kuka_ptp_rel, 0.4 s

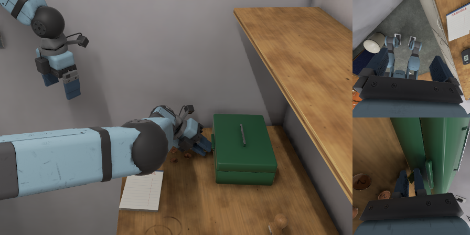R joints 78 23 -111 62 -141 75 29, 798 -316 32, 48 -60 -64, 31 -56 77, 15. L joints 135 -6 -136 99 -36 48 -117, 509 -38 271, 0 0 -100, 0 -100 0, 94. Torso joints 380. Camera 126 -787 719, 61 54 -57, 66 -75 1

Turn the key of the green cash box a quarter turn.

R: PTP_REL {A1 0.28, A2 0.04, A3 -0.04, A4 0.78, A5 0.14, A6 0.91, A7 -0.09}
R: GRIP(24.1)
L: PTP_REL {A1 0.15, A2 0.05, A3 0.01, A4 0.22, A5 -0.02, A6 -0.12, A7 0.08}
